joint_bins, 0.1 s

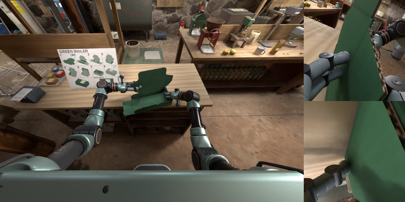R joints 15 -1 88 34 -61 -117, 644 -117 888, 64 50 -59, -47 86 22, 7, tips 0 -12 144, 12 10 145, -12 13 144. L joints 33 8 60 90 -87 22, 613 77 994, 13 -98 -11, -94 -16 31, 0, tips 0 -2 141, 12 -14 144, -12 -22 145. Torso joints 731. Base. Head 0 53. Camera 121 -1 1485, 60 0 -80, 0 -100 0

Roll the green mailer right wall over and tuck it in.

128 128 128 128 128 128 0 128 128 128 128 128 128 128 128 128 128 128 128 128 128 128 0 128 128 128 128 128 128 128 128 128 128 128 128 128 128 128
